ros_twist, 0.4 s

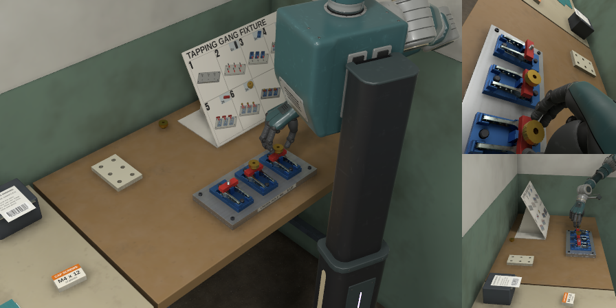R 340 -32 85, 2 5 -100, 0 100 5, 35, tips 15 22 124, 23 72 125, 6 72 126, -10 40 66, -21 39 60. Base. Camera -883 628 1159, 72 -30 -62, -39 -92 0

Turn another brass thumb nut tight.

twist: {linear: {x: 0.002, y: 0.002, z: -0.002}, angular: {x: -0.03, y: -0.01, z: 1.69}}
gripper: {position: 0.036}
thumb: {thumb_x: 0.000, thumb_y: 0.000, thumb_z: 0.000}
index: {index_x: 0.000, index_y: 0.000, index_z: 0.000}
middle: {middle_x: 0.000, middle_y: 0.000, middle_z: 0.000}
ring: {ring_x: 0.000, ring_y: 0.000, ring_z: 0.000}
little: {little_x: 0.000, little_y: 0.000, little_z: 0.000}
cmd_vel: {linear: {x: 0.000, y: 0.000}, angular: {z: 0.000}}
